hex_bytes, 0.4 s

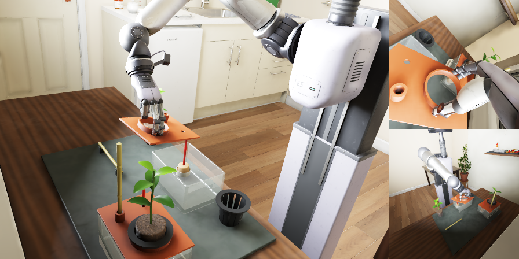R -67 353 686, 0 100 1, 46 0 -89, 67, tips 12 -1 105, 20 80 106, 5 78 105, -9 36 47. Base. Camera 551, 5 46 88, 100 -10 0

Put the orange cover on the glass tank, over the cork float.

97D9387FF7F980945D58980A7EB80A7EC7FE8017FF80C80480080C801800800800
